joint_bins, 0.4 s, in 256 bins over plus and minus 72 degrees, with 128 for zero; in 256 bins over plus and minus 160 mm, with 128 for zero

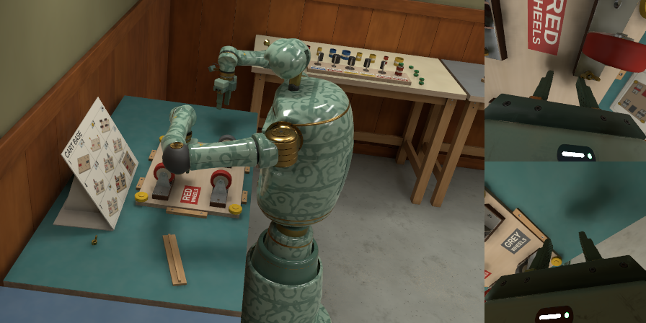R joints 95 77 -76 125 -127 121 24, 392 -347 157, 1 0 -100, -30 -96 -1, 52. L joints 92 28 -89 109 118 -109 34, 438 81 70, -1 -1 -100, 99 15 -1, 45. Torso joints 285. Base. Camera -9 1641 1073, 12 -85 -50, -97 -21 12

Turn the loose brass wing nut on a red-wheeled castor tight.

128 128 128 128 128 128 128 120 127 136 129 129 128 128 120 104 128 128 128 128
